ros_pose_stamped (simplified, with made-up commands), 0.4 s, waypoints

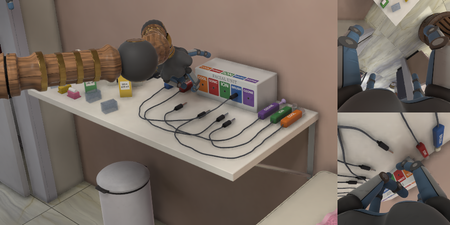R 944 -179 964, 51 0 -86, 86 0 51, 84, tips 0 35 122, 22 0 179, 0 139 161, -22 0 179. L 662 543 1244, 0 0 -100, 0 -100 0, 195, tips 0 110 179, 110 0 179, 0 -110 179, -110 0 179. Base. Camera -385 -1433 1783, 62 64 -45, 69 -72 -7
right_pose: {position: {x: 0.9441, y: -0.1785, z: 0.9639}, orientation: {x: 0.682, y: 0.683, z: 0.185, w: 0.187}}
right_gripper: {position: 0.0844}
right_thumb: {thumb_x: 0.0000, thumb_y: 0.0347, thumb_z: 0.1222}
right_index: {index_x: 0.0224, index_y: -0.0001, index_z: 0.1788}
right_middle: {middle_x: 0.0000, middle_y: 0.1388, middle_z: 0.1612}
right_ring: {ring_x: -0.0223, ring_y: -0.0002, ring_z: 0.1787}
left_pose: {position: {x: 0.6620, y: 0.5432, z: 1.2441}, orientation: {x: 1.000, y: 0.000, z: -0.001, w: 0.001}}
left_gripper: {position: 0.1954}
left_thumb: {thumb_x: 0.0000, thumb_y: 0.1098, thumb_z: 0.1788}
left_index: {index_x: 0.1098, index_y: 0.0000, index_z: 0.1788}
left_middle: {middle_x: 0.0000, middle_y: -0.1099, middle_z: 0.1788}
left_ring: {ring_x: -0.1098, ring_y: 0.0000, ring_z: 0.1788}
base: {forward: 0.0000, left: 0.0000, turn_left: 0.000}

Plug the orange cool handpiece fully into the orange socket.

right_pose: {position: {x: 0.9158, y: -0.2524, z: 0.9546}, orientation: {x: 0.684, y: 0.681, z: 0.183, w: 0.185}}
right_gripper: {position: 0.0846}
right_thumb: {thumb_x: 0.0000, thumb_y: 0.0346, thumb_z: 0.1223}
right_index: {index_x: 0.0221, index_y: -0.0002, index_z: 0.1783}
right_middle: {middle_x: 0.0000, middle_y: 0.1401, middle_z: 0.1601}
right_ring: {ring_x: -0.0225, ring_y: -0.0004, ring_z: 0.1787}
left_pose: {position: {x: 0.6624, y: 0.5423, z: 1.2445}, orientation: {x: 1.000, y: 0.000, z: -0.001, w: 0.000}}
base: {forward: -0.0002, left: 0.0000, turn_left: 0.000}
